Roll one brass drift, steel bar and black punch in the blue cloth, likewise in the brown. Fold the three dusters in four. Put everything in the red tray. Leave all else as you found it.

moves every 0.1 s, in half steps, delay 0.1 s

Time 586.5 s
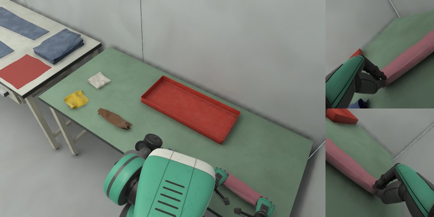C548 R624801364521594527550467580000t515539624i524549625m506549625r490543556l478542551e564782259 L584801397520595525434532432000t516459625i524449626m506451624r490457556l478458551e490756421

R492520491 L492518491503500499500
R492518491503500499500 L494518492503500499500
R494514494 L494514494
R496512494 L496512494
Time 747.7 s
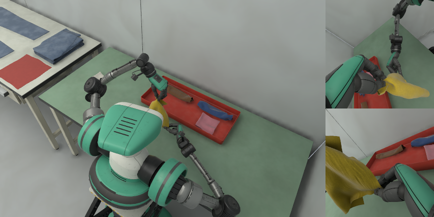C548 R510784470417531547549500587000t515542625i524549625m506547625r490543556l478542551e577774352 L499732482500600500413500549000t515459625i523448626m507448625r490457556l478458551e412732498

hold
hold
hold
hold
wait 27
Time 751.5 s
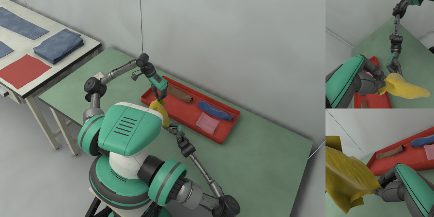C548 R510784470417531547549500587000t515542625i524549625m506547625r490543556l478542551e577774352 L499732482500600500413500549000t515459625i523448626m507448625r490457556l478458551e412732498

hold
R500498500 L498500499
R505492497499500497500 L493502502
R508484494497500495500 L488504504
R516474491495500490500 L480508508
R519466487492500487500 L475512513e468504494
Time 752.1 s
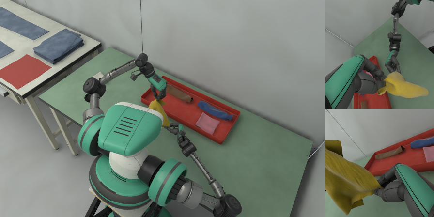C548 R511782470418534546549500587000t515542625i524549625m506547625r490543556l478542551e578773351 L498733483500600500413500549000t515459625i523448626m507448625r490457556l478458551e411733497

R526456486491500484500 L470514513
R527450484489500482500 L470514515
R526446486490500480500 L475510513497496501500
R522446486490500480500 L480506510495492503500
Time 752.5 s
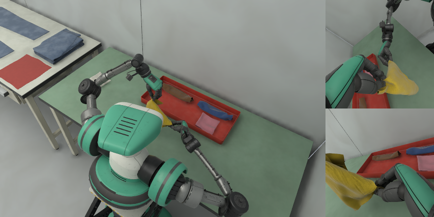C548 R517773467423546544549500587000t515542625i524549625m506547625r490543556l478542551e583762350 L492736486500600500413500549000t515459625i523448626m507448625r490457556l478458551e404734496

R516444491488498479500 L482506509495490503500
R511444493487498481500e512462521 L482506509495488503500
R506444496489500482500e511466529 L482504509495486503500
R506444496490500480500 L482502509495488503500
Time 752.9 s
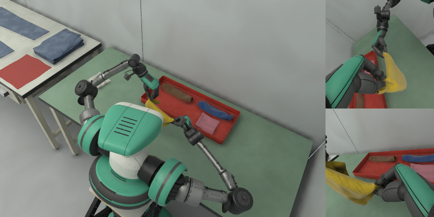C548 R520763465430560539549500587000t515543625i525549625m506547625r490543556l478542551e586754352 L488737488499600496409500542000t515459625i523448626m507448625r490457556l478458551e400735495

R506444496488500479500 L485504508493488502500
R505442497488500479500 L487502508493488502500
R503442497489500482500 L487504506495486503500
R503442497490500480500 L488502504495488503500
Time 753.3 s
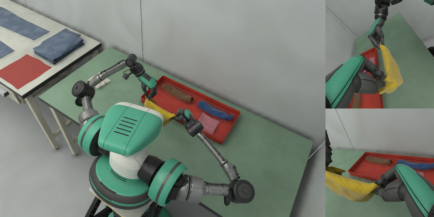C548 R522752464440572534549500587000t516543624i525550626m506546625r490543556l478542551e588748360 L485738489498600492406501534000t515459625i523448626m507448625r490457556l478458551e396736493

R503442499490500480500 L490502505495488503500
R501442498488500479500 L492502506493488502500
R500442500487500481500 L494502506493486502500
R500442500489500482500i493480490 L494500504495488503500
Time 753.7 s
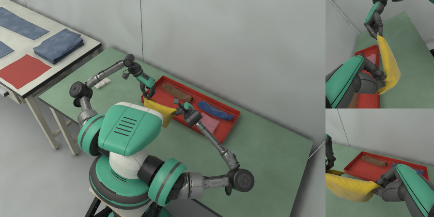C548 R523741463450582528549500587000t516544624i525550626m506546625r490543556l478542551e588741371 L483739490497599487403501525000t515459625i523448626m507448625r490457556l478458551e393736492

R498446499491500482500 L496500501495490503500
R498454499491500484500 L498500499496490501500
R498466499494500487500 L498500499497492501500
R498476499496500492500 L497498501497494501500
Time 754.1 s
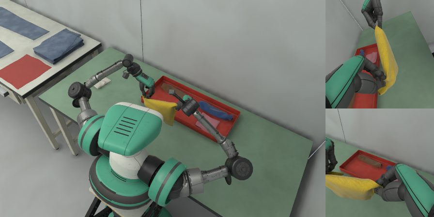C548 R523731463461589522549501587000t516545624i524552626m506545624r490543556l478542551e586732381 L482739490497599484402500518000t515459625i523448626m507448625r490457556l478458551e391736491

R498486499497500495500
hold
R500500500500500500500
hold
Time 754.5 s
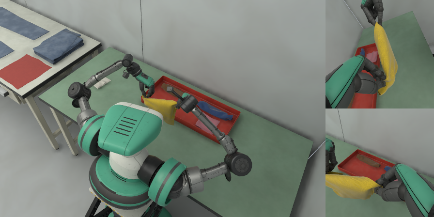C548 R523729463464591520549500587000t516545624i524552626m506545624r490543556l478542551e585729384 L482739490497598483401500516000t515459625i523448626m507448625r490457556l478458551e391736491

hold
hold
hold
hold
hold
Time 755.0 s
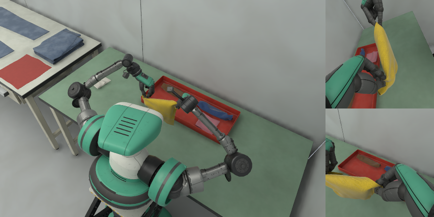C548 R523729463463591521549500587000t516545624i524552626m506545624r490543556l478542551e585729384 L482739490497598483401500516000t515459625i523448626m507448625r490457556l478458551e391736491

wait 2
Lt504467483i496515493m498514492r500500501l500501501
Lt501490494i499499498m499498497r500503503l500500503
Lt501514500i502485500m500483500r500502508l501502507
Lt501520500i503481500m500481500r500502508l500501504
Lt500522501i502482500m500483501
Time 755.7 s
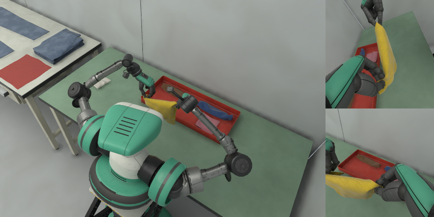C548 R523729463463591521549500587000t516545624i524552626m506545624r490543556l478542551e585729384 L482739490497598483401500516011t515464624i523439625m506438625r490460562l478460556e391736491

Lt500510500i501492499m500493500l500500502
Li500499500m500499500r500500501
hold
hold
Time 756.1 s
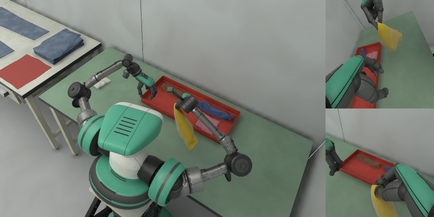C548 R523729463463591521549500587000t516545624i524552626m506545624r490543556l478542551e585729384 L482739490497598483401500516037t515479624i524427625m506427625r490460566l478460558e391736491

Ll501501501
hold
hold
hold
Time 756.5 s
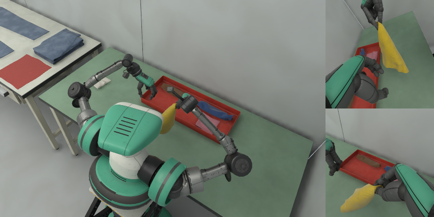C548 R523729463463591521549500587000t516545624i524552626m506545624r490543556l478542551e585729384 L482739490497598483401500516036t515479624i524428626m506428625r490460566l479461559e391736491

hold
R500498500 L497498501500498500500
L495498503498494499500
R502498501e503496492 L490496505496488499500
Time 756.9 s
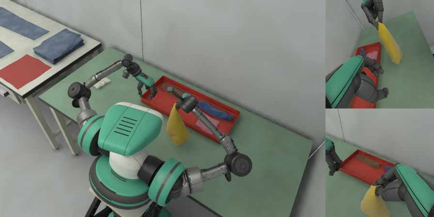C548 R523729463463591521549500587000t516545624i524552626m506545624r490543556l478542551e585729384 L482738491497598482401500515036t515479624i524428626m506428625r490460566l479461559e391736491

R501498503501500503500 L487494508494482500500
R501498503 L484494509494478500500
R503498503501500503500 L482496509491472501500
R503496503 L487498508487470500500
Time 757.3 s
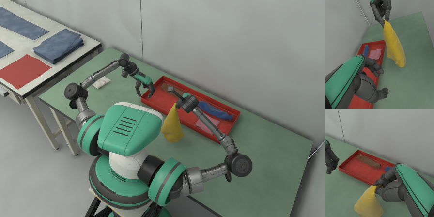C548 R523728464462590521549500587000t516545624i524552626m506545624r490543556l478542551e585729383 L479738492500598478400501502036t515479624i524428626m506428625r490460566l479461559e387735489

R503496503501500503500 L492502506484472497500
R503498503503500503500 L497508503483474494500
R503498505 L499514502481474494500
R503498505501500503500 L501520503479476493500
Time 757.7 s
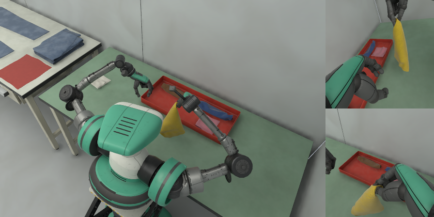C548 R524728465460589522549500587000t516545624i524552626m506545624r490543556l478542551e585729382 L478738493508594468402502482036t515479624i524428626m506428625r490460566l479461559e381736485

R501498504501500503500 L502526501477476492500
R503498503501500503500 L502530501477476492500
R503496503501500503500 L504534501479474493500
R503496503501500503500 L504540501480474491500
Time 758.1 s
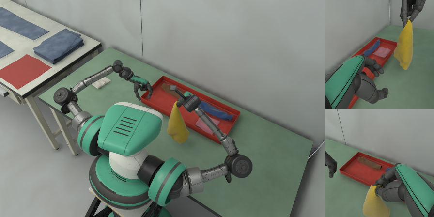C548 R524728466459588523549500587000t516545624i524552626m506545624r490543556l478542551e585730382 L479744493519588456406503465036t515479624i524428626m506428625r490460566l479461559e375736480

R503498503501500503500 L504542499478476490500
R503498503501500503500 L505544497478476490500
R503498503503500503500 L507544498479476493500
R503498505 L509544499480476491500
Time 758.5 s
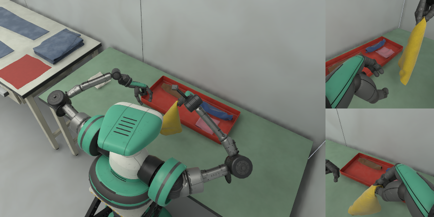C548 R525727467457587523549501587000t516545624i524552626m506545624r490543556l478542551e585731382 L480752493533579448414502449036t515479624i524428626m506428625r490460566l479461559e369736474

R503498505501500503500 L511544498481476487500
R503496505501500503500 L515548492482476485500
R501496503501500503500 L518552489482476483500
R501498503501500503500 L523558487482476483500
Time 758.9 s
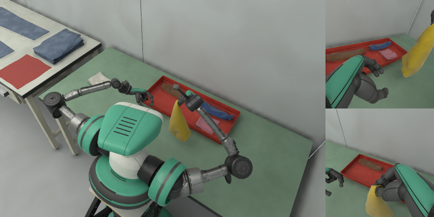C548 R525727468456586525549500587000t516545624i524552626m506545624r490543556l478542551e585731382 L484761491548568445424501435036t515479624i524428626m506428625r490460566l479461559e365734469

R503498503501500503500 L529560484482478483500
R503498503501500503500 L530556485484480484500
R503498503t504536479 L527548488487482487500
R501498503501500503500 L520538490491486490500
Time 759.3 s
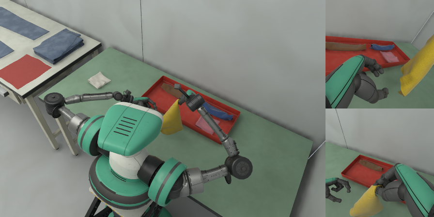C548 R526726468454585525549501587000t516545624i524552626m506545624r490543556l478542551e586732382 L490773489563555446434501425036t515479624i524428626m506428625r490460566l479461559e364735468

L513528492492490493500
R500498500502500501500 L508516494495494496500
hold
hold
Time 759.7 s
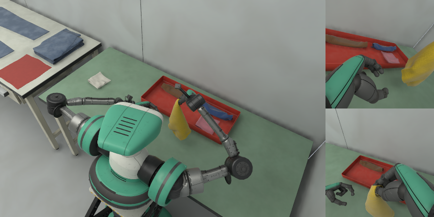C548 R526726469454585526549500587000t516545624i524552626m506545624r490543556l478542551e586732381 L493778487569550447439500421036t515479624i524428626m506428625r490460566l479461559e366737470

hold
hold
hold
hold
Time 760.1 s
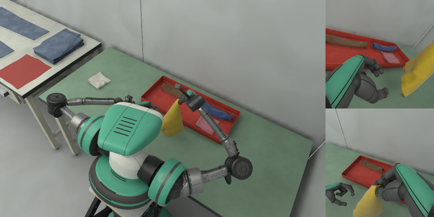C548 R526726469454585526549500587000t516545624i524552626m506545624r490543556l478542551e586732381 L493778487569550447439500421036t515479624i524428626m506428625r490460566l479461559e366737470

hold
hold
hold
hold
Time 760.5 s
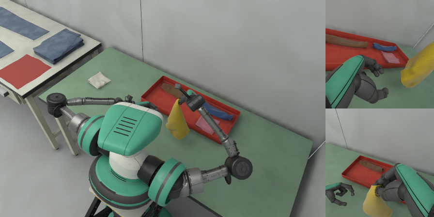C548 R526726469454585526549500587000t516545624i524552626m506545624r490543556l478542551e586732381 L493778487569550447439500421036t515479624i524428626m506428625r490460566l479461559e366737470

hold
hold
hold
hold
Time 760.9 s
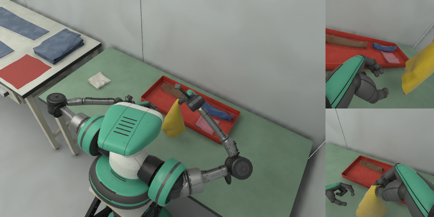C548 R526726469454585526549500587000t516545624i524552626m506545624r490543556l478542551e586732381 L493778487569550447439500421036t515479624i524428626m506428625r490460566l479461559e366737470

hold
hold
hold
hold
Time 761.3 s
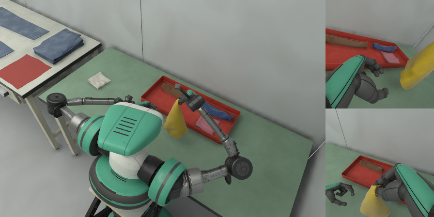C548 R526726469454585526549500587000t516545624i524552626m506545624r490543556l478542551e586732381 L493778487569550447439500421036t515479624i524428626m506428625r490460566l479461559e366737470

hold
hold
hold
hold
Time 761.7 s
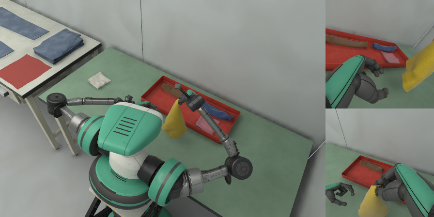C548 R526726469454585526549500587000t516545624i524552626m506545624r490543556l478542551e586732381 L493778487569550447439500421036t515479624i524428626m506428625r490460566l479461559e366737470

hold
hold
hold
hold
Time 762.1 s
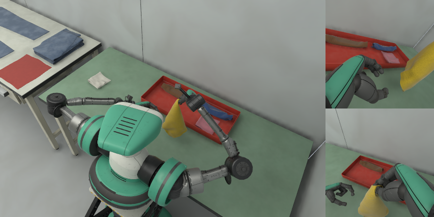C548 R526726469454585526549500587000t516545624i524552626m506545624r490543556l478542551e586732381 L493778487569550447439500421036t515479624i524428626m506428625r490460566l479461559e366737470

hold
hold
hold
hold
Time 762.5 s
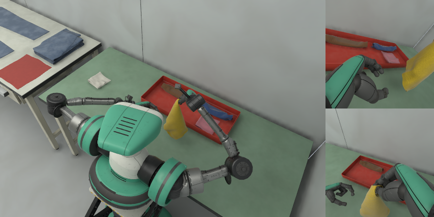C548 R526726469454585526549500587000t516545624i524552626m506545624r490543556l478542551e586732381 L493778487569550447439500421036t515479624i524428626m506428625r490460566l479461559e366737470

hold
hold
hold
hold
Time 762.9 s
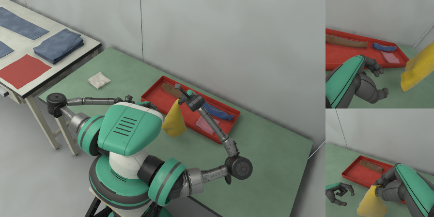C548 R526726469454585526549500587000t516545624i524552626m506545624r490543556l478542551e586732381 L493778487569550447439500421036t515479624i524428626m506428625r490460566l479461559e366737470

hold
hold
hold
hold
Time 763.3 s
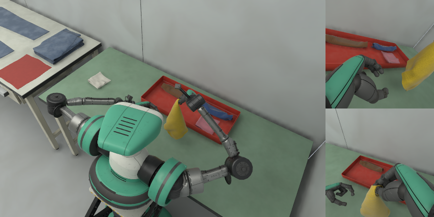C548 R526726469454585526549500587000t516545624i524552626m506545624r490543556l478542551e586732381 L493778487569550447439500421036t515479624i524428626m506428625r490460566l479461559e366737470

hold
hold
hold
hold
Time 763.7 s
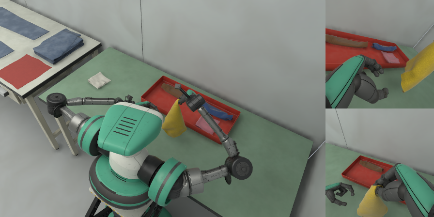C548 R526726469454585526549500587000t516545624i524552626m506545624r490543556l478542551e586732381 L493778487569550447439500421036t515479624i524428626m506428625r490460566l479461559e366737470

hold
hold
hold
hold
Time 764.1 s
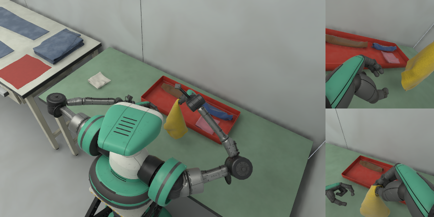C548 R526726469454585526549500587000t516545624i524552626m506545624r490543556l478542551e586732381 L493778487569550447439500421036t515479624i524428626m506428625r490460566l479461559e366737470

hold
hold
hold
hold
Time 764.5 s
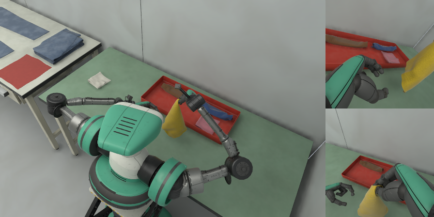C548 R526726469454585526549500587000t516545624i524552626m506545624r490543556l478542551e586732381 L493778487569550447439500421036t515479624i524428626m506428625r490460566l479461559e366737470

hold
hold
hold
hold
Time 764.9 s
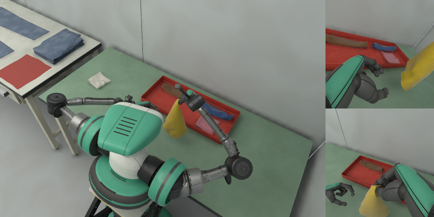C548 R526726469454585526549500587000t516545624i524552626m506545624r490543556l478542551e586732381 L493778487569550447439500421036t515479624i524428626m506428625r490460566l479461559e366737470

hold
hold
hold
hold
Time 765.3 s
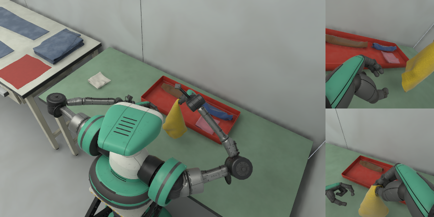C548 R526726469454585526549500587000t516545624i524552626m506545624r490543556l478542551e586732381 L493778487569550447439500421036t515479624i524428626m506428625r490460566l479461559e366737470

hold
hold
hold
hold
